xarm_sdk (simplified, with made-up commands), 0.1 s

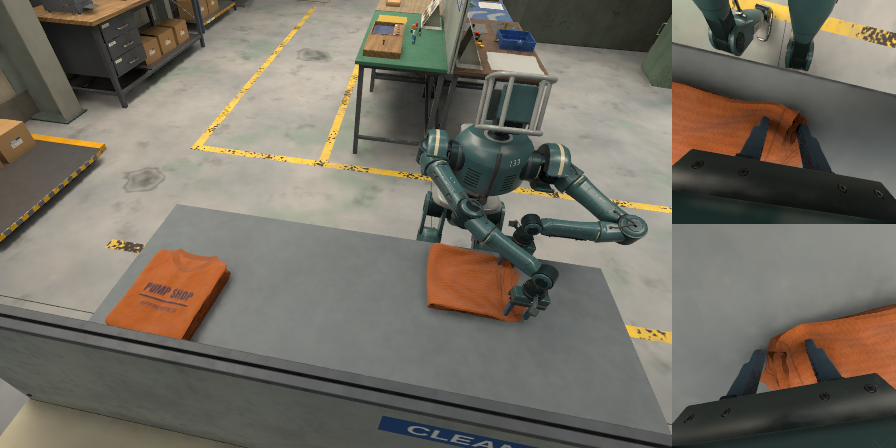R 502 136 818, 1 -5 -100, 1 -100 5, 58. L 271 135 819, 2 -7 -100, 1 100 -7, 40. Base. Camera 1303 -378 1906, -71 -12 -70, -19 98 3
right.set_servo_cartesian([502.3, 135.9, 818.3, 176.9, -0.6, 0.7])
right.set_gripper_position(444)
left.set_servo_cartesian([270.6, 134.6, 819.0, -176.2, 1.4, 179.6])
left.set_gripper_position(309)
base.move(0.0, 0.0, 0.0)

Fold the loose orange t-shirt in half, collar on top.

right.set_servo_cartesian([502.5, 135.8, 815.4, 177.4, -0.4, 0.7])
right.set_gripper_position(135)
left.set_servo_cartesian([270.9, 135.8, 816.7, -176.7, 1.4, 179.6])
left.set_gripper_position(232)
base.move(-0.2, 0.0, 0.0)
